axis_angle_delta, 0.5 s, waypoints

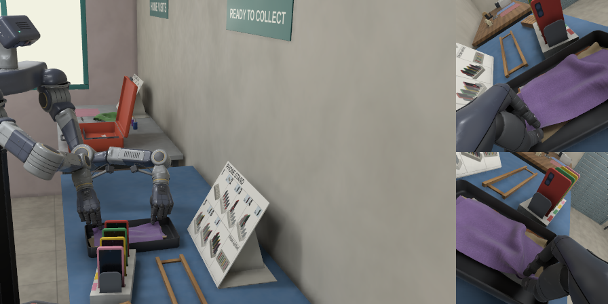R 413 -113 47, 15 9 -98, 52 -86 1, 0, tips 16 35 125, 20 50 125, 6 45 63, -10 43 56, -22 42 51. L 585 -16 44, -15 -9 -99, -51 86 0, 0, tips 15 -30 125, 18 -44 123, 7 -45 62, -10 -43 56, -22 -42 51. Base. Camera 1176 -1644 820, -19 94 -28, 98 21 4

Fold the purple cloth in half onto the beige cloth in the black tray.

right position: 0.1 -0.2 0.2; gripper: 0.3; thumb: -0.1 -0.2 -0.1; index: -0.4 1.2 0.1; middle: 0.0 -0.1 0.8; ring: 0.0 -0.2 0.7; little: 0.0 -0.2 0.7
left position: 0.1 -0.2 0.2; gripper: 0.3; thumb: 0.0 -0.2 -0.1; index: -0.2 -1.7 0.3; middle: 0.0 0.2 0.9; ring: 0.0 0.2 0.9; little: 0.1 0.2 0.6
base: 0.0 0.0 0.0
